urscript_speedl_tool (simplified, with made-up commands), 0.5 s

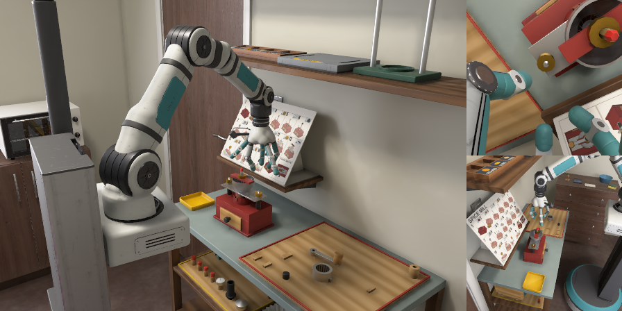R 96 550 1424, 0 100 -1, 75 0 66, 48, tips 0 -32 147, 111 -36 131, 19 26 146, -19 26 147, -113 -36 129. Camera 818, 0 34 94, 100 0 0

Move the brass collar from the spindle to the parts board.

speedl(in_tool([0.161, -0.011, 0.020, 0.00, 0.00, 0.04]), a=5)
rq_move(177)
set_thumb([0.000, 0.000, 0.000])
set_index([0.000, 0.000, 0.000])
set_middle([0.000, 0.000, 0.000])
set_ring([0.000, 0.000, 0.000])
set_little([0.000, 0.000, 0.000])
